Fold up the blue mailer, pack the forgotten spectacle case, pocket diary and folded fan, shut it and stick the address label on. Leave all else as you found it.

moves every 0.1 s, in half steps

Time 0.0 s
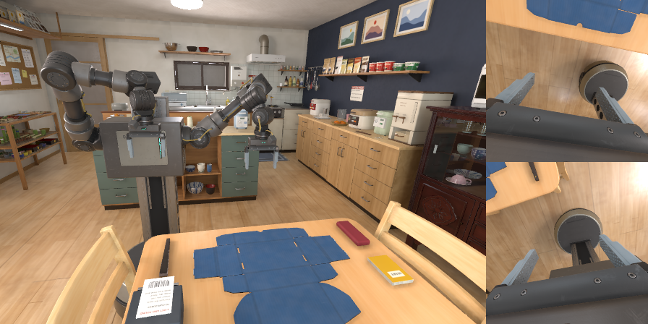C518 R407574484500600500401500486110e343496477 L521588494500600500401500486110e520507556

hold
R500498500 L500498500
R500492500e500492500 L500492500e500492500
R500484500e500484500 L500482500e500484500
R499474501e500474500 L499474501e500474500
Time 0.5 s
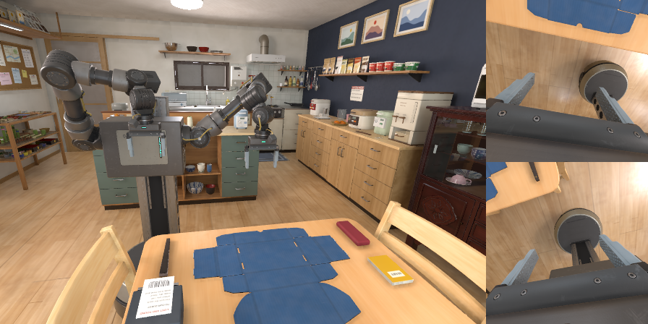C518 R407573484500600500401500486110e343494477 L521587494500600500401500486110e520505556

R499468501e500466500 L499466501e500466500
R500458500e500458500 L500458500e500458500
R500450500e500452500 L500450500e500452500
R500444500e499450501 L500446500e497448500
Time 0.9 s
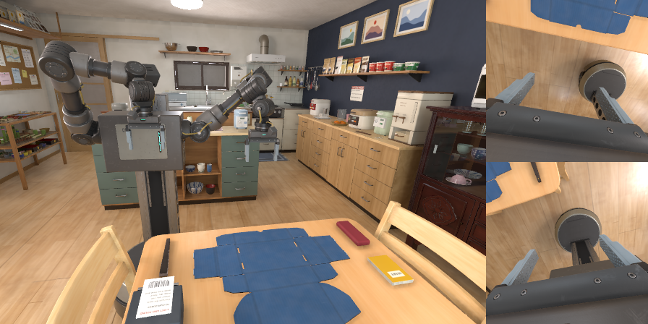C518 R407565484500600500401500486110e343487477 L521579494500600500401500486110e520498556

R499442501e497448506 L500442500e496446501
R499446499e499450504 L500446500e497450500
R499452499e499452501 L497452500e500454500
R500456500e500454500 L497456500e500454500
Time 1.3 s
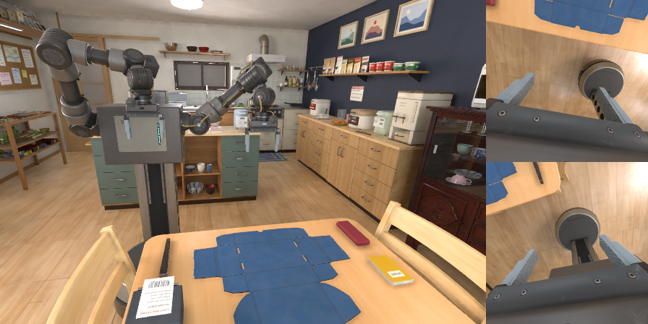C518 R407555484500600500401500486110e343477478 L521569494500600500401500486110e520488557

R500454500e500454500 L500454500e500454500
R500452500e500454500 L500452500e500454500
R500454500e500454500 L500452500e500454500
R499454501e500454500 L500452500e500454500
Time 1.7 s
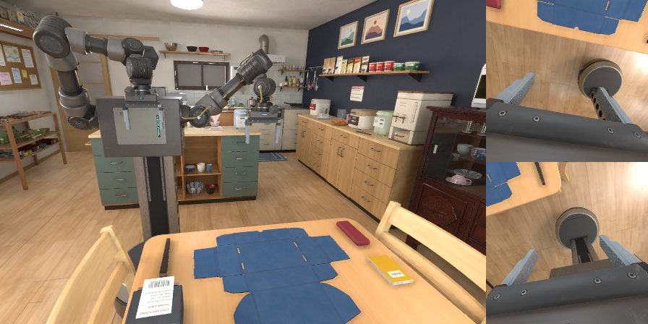C518 R407546484500600500401500486110e343468478 L521559494500600500401500486110e519479557

R499456501e500454500 L500454500e500454500
R500454500e499454499 L500456500e500454500
R500456500e501456499 L500458500e501456499
R500454500e500454500 L500454500e500454500
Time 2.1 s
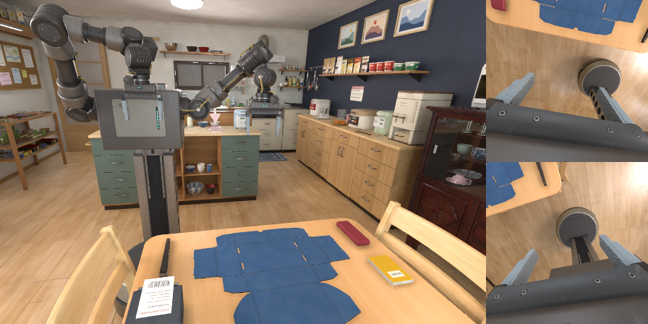C518 R407537484500600500401500486110e343459478 L521551494500600500401500486110e519470556

R500454500e500454500 L500452500e500454500
R499454499e500454500 L499454501e500454500
R499454499e500454500 L497452500e500454500
R500454500e500454500 L499452499e500454500
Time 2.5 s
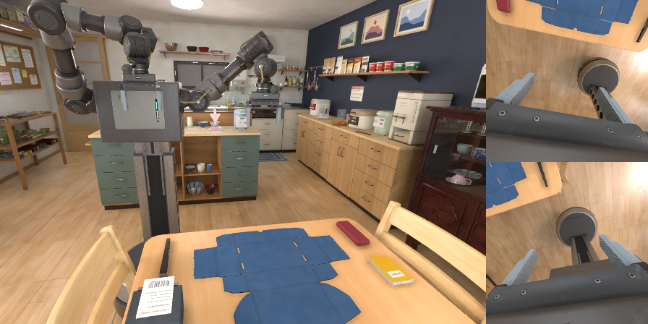C518 R407528484500600500401500486110e343450478 L521542494500600500401500486110e519461557

R500454500e500454500 L500454500e500454500
R499454501e500454500 L500456500e500454500
R499456501e499454499 L500456500e500454500
R499456501e500454500 L500454500e500454500
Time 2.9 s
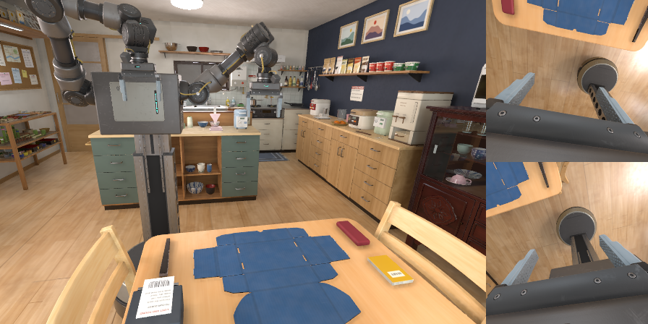C518 R407519484500600500401500486110e343441478 L521533494500600500401500486110e519452556

R500454500e500454500 L499454501e500454500
R500454500e500454500 L499454501e501454501
R500452500e500454500 L499452501e500454500
R500456500e500456497 L500454500e501456499
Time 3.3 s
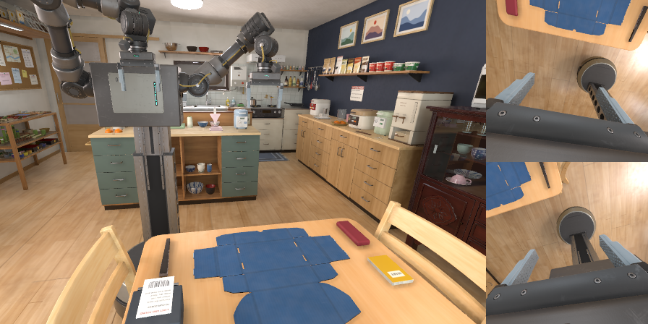C518 R407510484500600500401500486110e343432478 L521524494500600500401500486110e519443557

R500452500e500454500 L500452500e500454500
R499454499e500454500 L499454499e500454500
R499454499e500454500 L500454500e500454500
R499456501e500454500 L500456500e500454500
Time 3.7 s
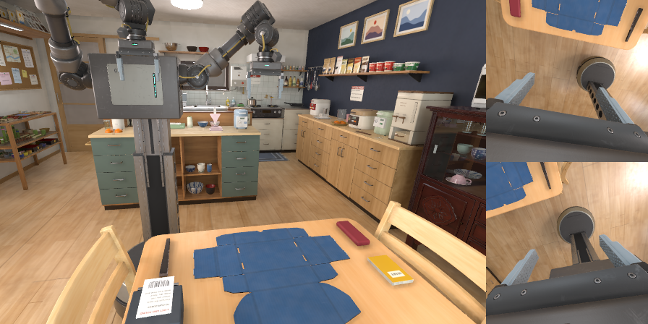C518 R407501484500600500401500486110e343423478 L521515494500600500401500486110e520434556

R499458501e500456497 L500458500e501456499
R500464500e503458494 L500464500e504460499
R500472500e501466493 L499472501e506468500
R500480500e501478496 L500480500e503478500
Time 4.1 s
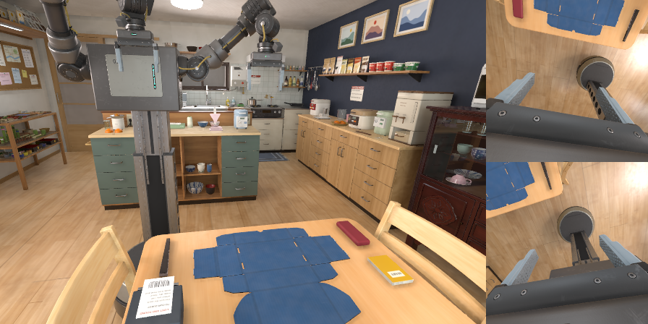C518 R407494484500600500401500486110e343415477 L521508494500600500401500486110e520427556

Re500490500
hold
hold
B500500501
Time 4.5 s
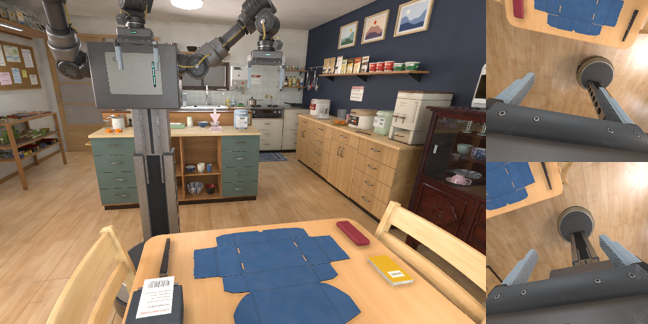C518 R407493484500600500401500486110e343414477 L521507494500600500401500486110e520425556

B500500506
B499500514
B498500523
B498500532
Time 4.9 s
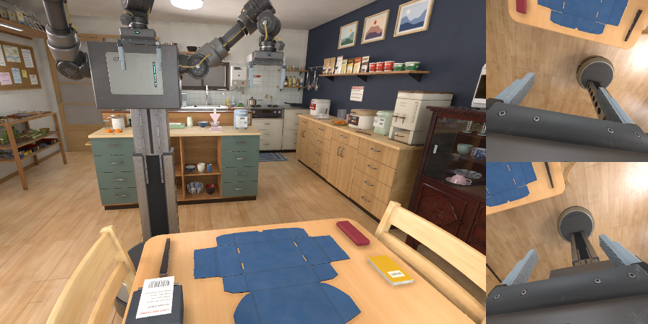C518 R410493486500600500402500482110e346414476 L524507501500600500402500482110e520425561

R501498504 L500498506 B497500541
B497500548
B496500556
L500500503 B496500562
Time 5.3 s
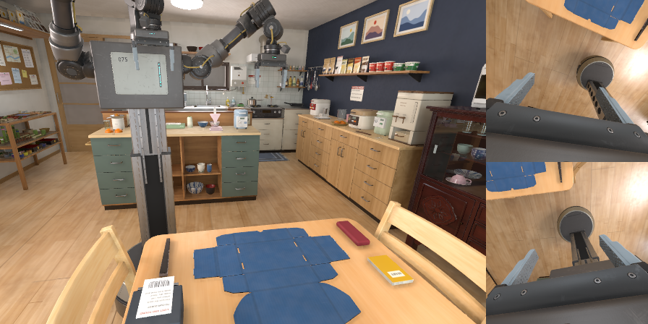C518 R421493492500600500405500468110e357414473 L530507524500600500405500468110e518425582

B495500568
B495500573
R501500501 L500498503 B495500579
B495500581
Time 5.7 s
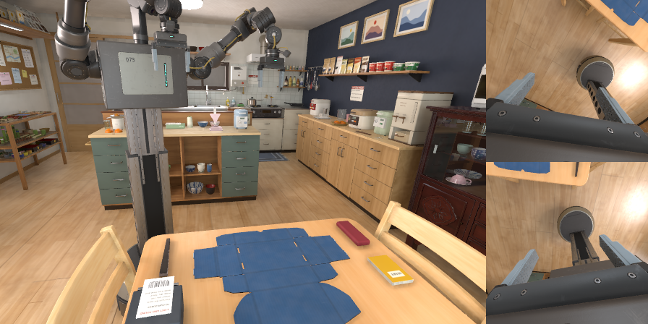C518 R434493504500600500414500448110e375414472 L534507559500600500414500448110e510425612

B494500584
B494500587
B494500587
B494500587
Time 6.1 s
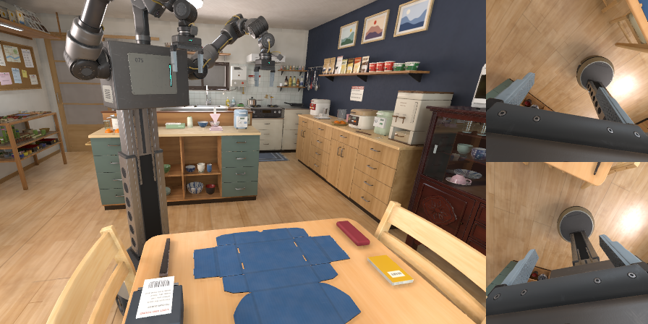C518 R445493521500600500430500429110e396414476 L529507599500600500430500429110e493425644

R497498500 B494500585
B494500583
B494500581
B495500576
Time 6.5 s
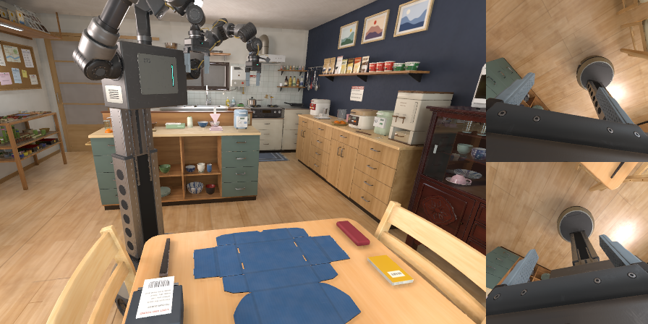C518 R451493540500600500448500414110e415414484 L515507635500600500448500414110e469425670

B495500572
B495500566
B495500559
B496500552
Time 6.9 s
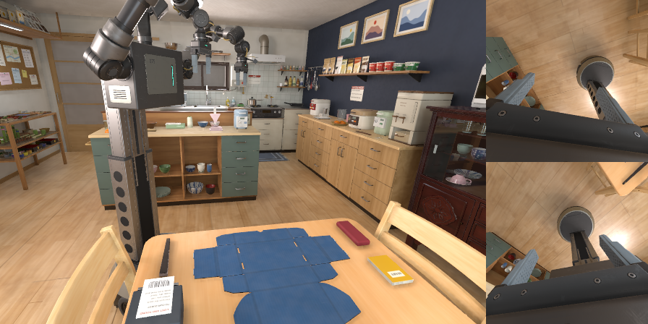C518 R453493555500600500465500406110e428414494 L498507660500600500465500406110e445425687

B497500545
L501500496 B498500536
B498500527
R501500496 B498500519
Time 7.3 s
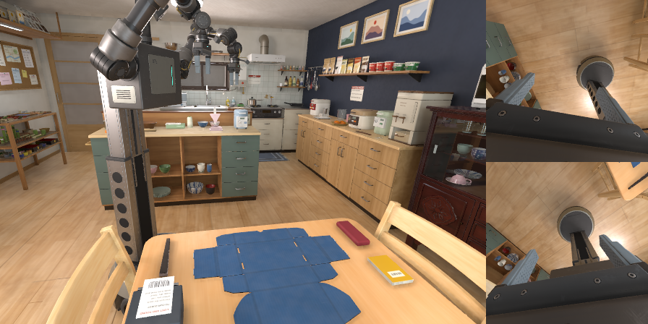C518 R453493563500600500475500403110e435414500 L487507672500600500475500403110e431425694

L501498496 B499500510
R499500496 B502500503
B508500500
B516500499
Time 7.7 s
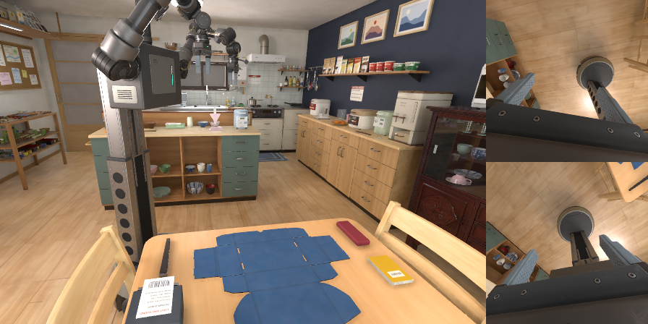C518 R454493563500600500476500403110e437414501 L487506673500600500476500403110e429425695

B525500499
B533500499
B540500500
B547500501
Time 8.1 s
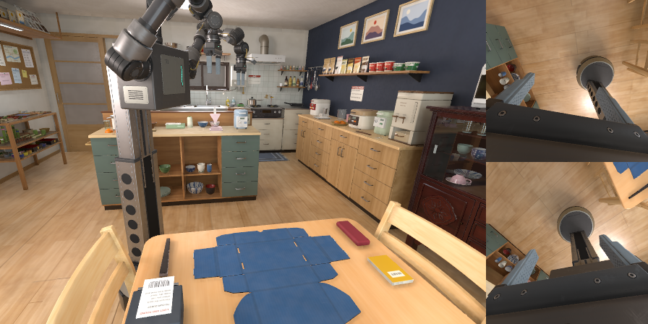C518 R469493560500600500476500403110e450414498 L501507670500600500476500403110e441425692

B554500501
B559500502
B563500503
B568500504
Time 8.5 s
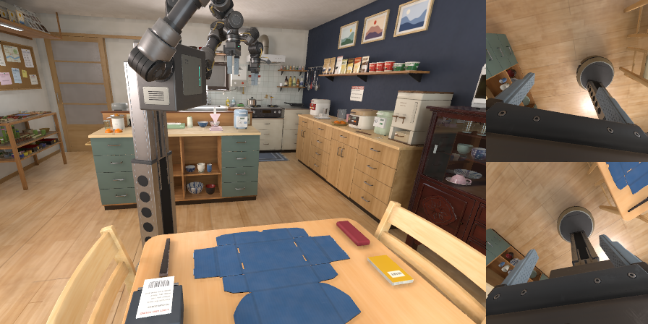C518 R493493555500600500477500403110e474414493 L525507665500600500477500403110e464425687

B572500504
B573500504
B574500504
B575500504
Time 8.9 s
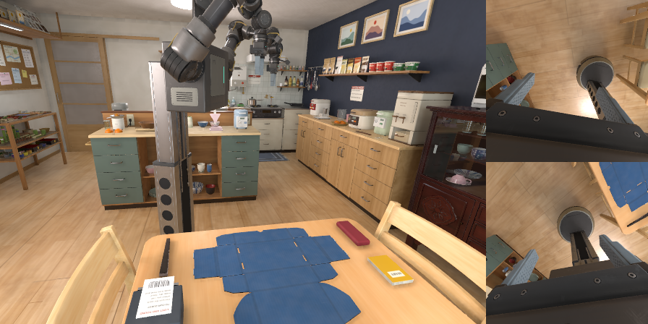C518 R523493548500600500478500402110e504414487 L554507659500600500478500402110e492425681

B574500504
B572500504
B570500504
B566500504
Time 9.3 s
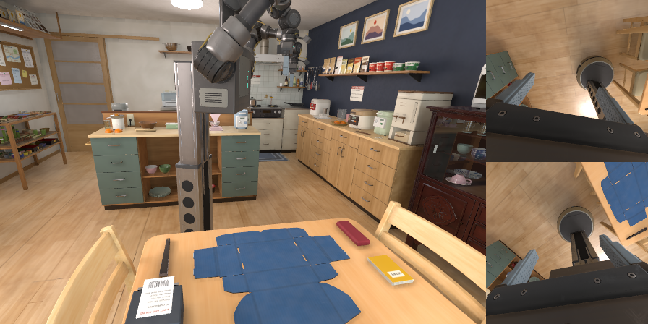C518 R553493543500600500479500402110e534414481 L582507653500600500479500402110e520425675

B561500504
B556500504
B550500503
B543500502
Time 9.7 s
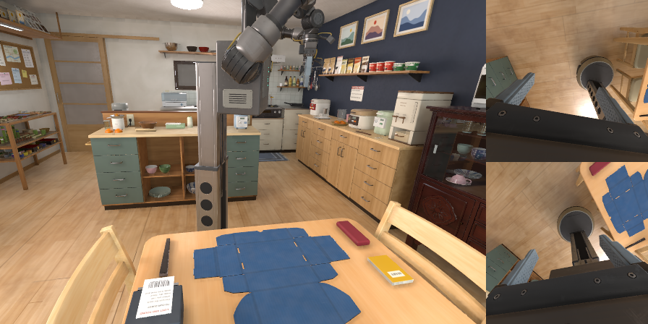C518 R575493539500600500480500402110e558414477 L603507650500600500480500402110e542425670

B536500502
B528500502
B520500501
L494498500 B512500500
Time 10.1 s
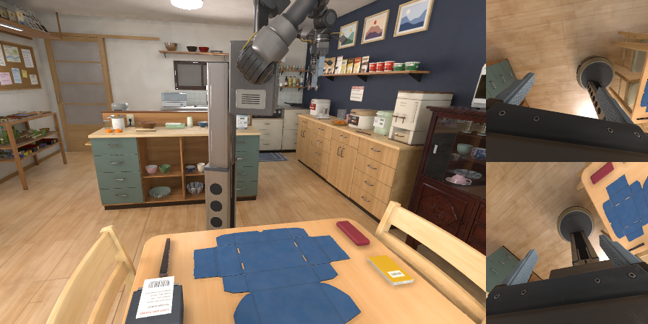C518 R586493537500600500480500402110e570414474 L614507648500600500480500402110e554425668

B505500499
B500500494
B499500486
B500500477
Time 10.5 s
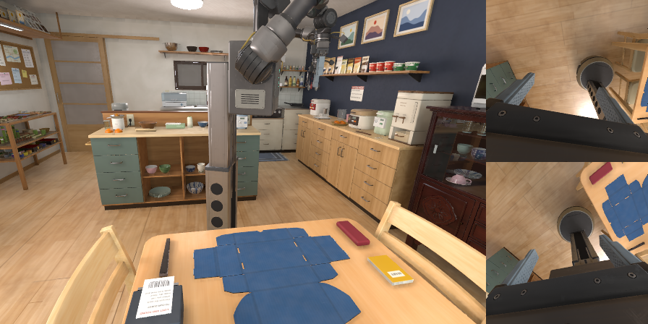C518 R585493535500600500478500403110e570414473 L616507646500600500478500403110e557425667

L504500496 B500500468
B500500460
B500500453
B500500446
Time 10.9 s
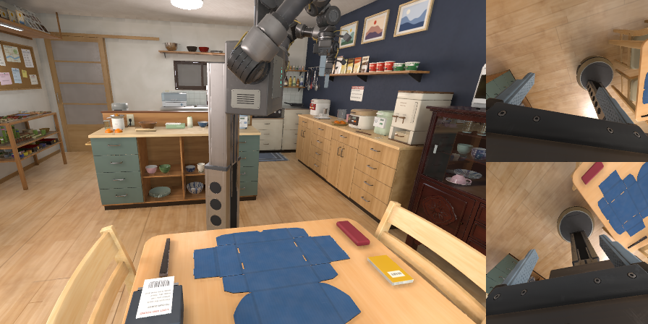C518 R585493525500600500466500406110e563414466 L629507631500600500466500406110e571425660

B500500439
R497498497 L497498497 B500500433
B500500428
B500500423
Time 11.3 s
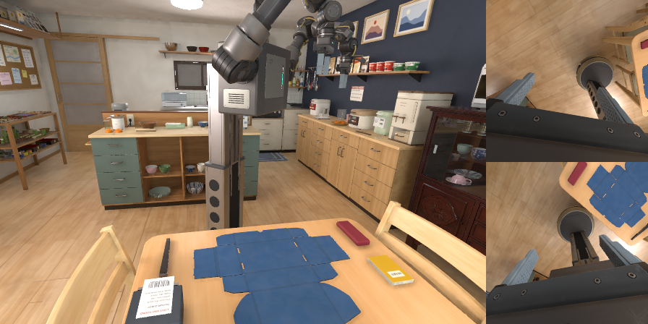C518 R581493510500600500448500414110e548414457 L645507605500600500448500414110e593425646

B500500419
B500500417
R497500500 L499498499 B500500414
B501500413
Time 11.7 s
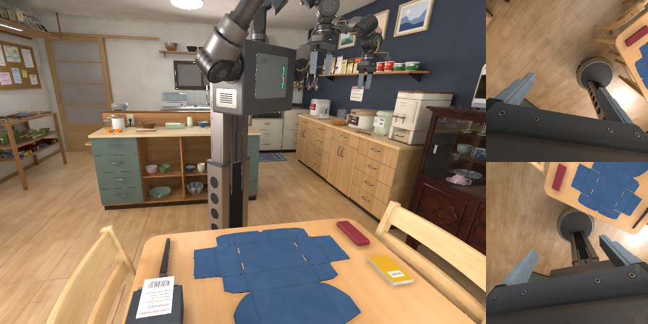C518 R572493493500600500429500429110e528414449 L657507570500600500429500429110e616425622

B501500413
B500500413
B500500414
B500500417
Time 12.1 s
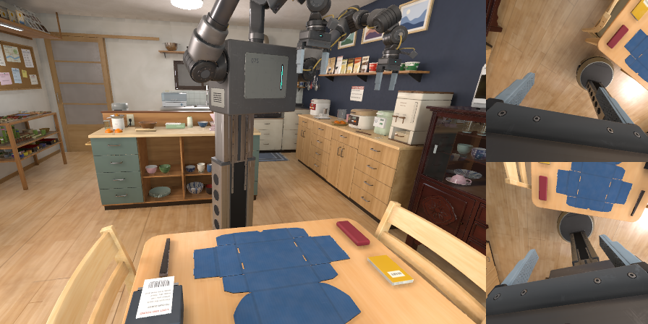C518 R559493478500600500414500449110e506414446 L661507531500600500414500449110e634425592

B500500422
B500500425
L500500503 B500500429
B500500435
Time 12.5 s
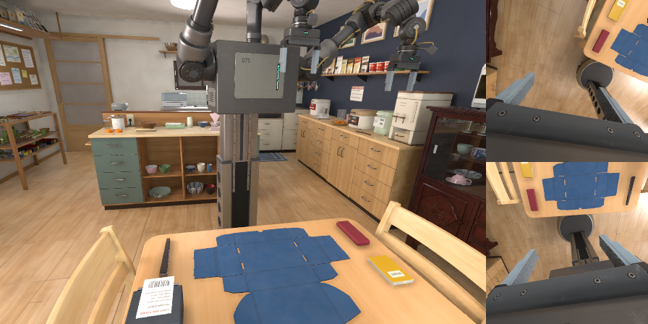C518 R545493468500600500405500468110e486414449 L656507499500600500405500468110e643425563

B500500442
B501500448
B500500456
L500500503 B500500464
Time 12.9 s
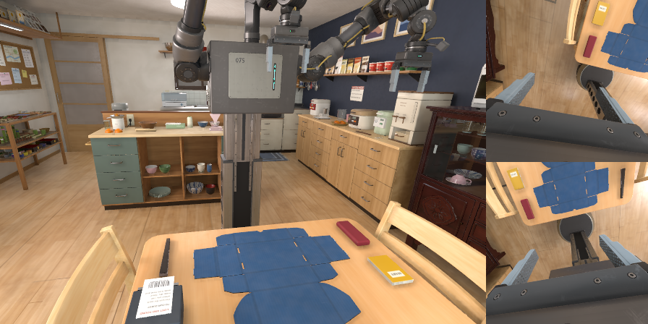C518 R535493463500600500402500482110e472414453 L648507478500600500402500482110e645425541

R501500501 B500500472
L501500504 B500500480
B500500489
R501500501 L501500504
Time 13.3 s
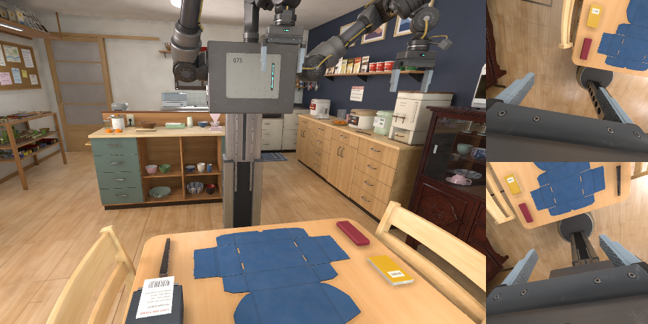C518 R531493462500600500401500487110e467414455 L645507471500600500401500487110e645425533

hold
hold
hold
L499498499
hold
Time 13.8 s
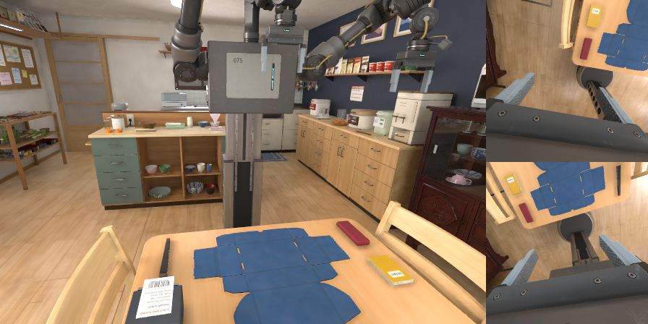C518 R531493462500600500401500487110e467414455 L646507471500600500401500487110e645425533

hold
hold
hold
R500500500
R500500497500504500500
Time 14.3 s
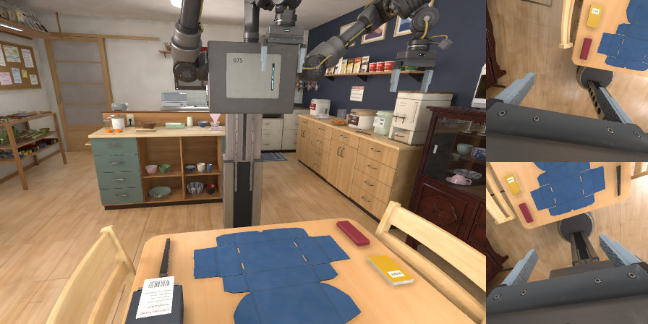C518 R532493462500600500401500487110e468414455 L646507471500600500401500487110e645425533

R503502494501510499500
R503502492501516496500
R506502489501522496500
R507504484503528494500
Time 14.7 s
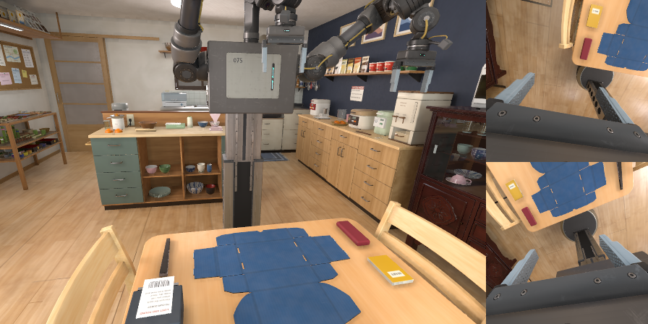C518 R532493460502600501400502499110e467415453 L646507471500600500401500487110e645425533

R509506480503532494500
R509506477504538493500
R511506475504544493500
R513508470506550492500
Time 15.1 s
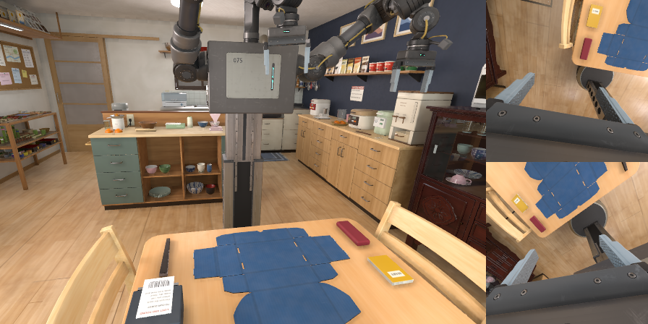C518 R535495456507600503404506526110e466418449 L646507471500600500401500487110e645425533

R513512468509556492500e489522474
R511514463509562492500
R512514460511566492500
R512516458513570493500
